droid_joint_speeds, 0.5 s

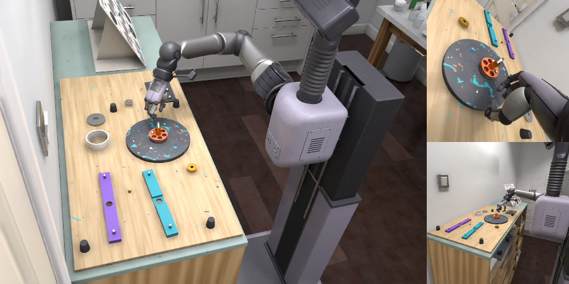R joints 125 97 62 120 -75 -64 -25, 404 -267 52, 0 0 -100, 68 74 0, 12, tips 14 22 90, 14 57 91, 5 37 62, -8 34 55. Torso joints 719. Base. Camera 615 756 898, -28 -69 -67, -95 30 9

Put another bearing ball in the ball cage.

[0.02, 0.35, 0.11, -0.42, 0.20, -0.57, -0.94, 0.85, 0.000, 0.000, 0.000, 0.000, 0.000, 0.000, 0.000, 0.000, 0.000, 0.000, 0.000, 0.000, 0.000, 0.000, 0.000, 0.000]
